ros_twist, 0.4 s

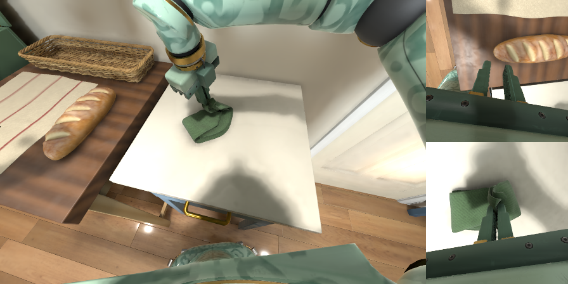R 542 -18 898, 20 -20 -96, 69 -67 28, 5. L 408 348 980, 22 13 -97, 82 -56 11, 22. Base. Head -6 57. Camera 229 -7 1163, 54 -6 -84, -11 -99 0

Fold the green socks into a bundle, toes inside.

right_twist: {linear: {x: -0.097, y: 0.081, z: -0.062}, angular: {x: -0.22, y: -0.20, z: -0.28}}
right_gripper: {position: 0.000}
left_twist: {linear: {x: 0.000, y: 0.000, z: 0.000}, angular: {x: 0.00, y: 0.00, z: 0.00}}
left_gripper: {position: 0.022}
cmd_vel: {linear: {x: 0.000, y: 0.000}, angular: {z: 0.000}}
head: {pan: 0.00, tilt: 0.00}
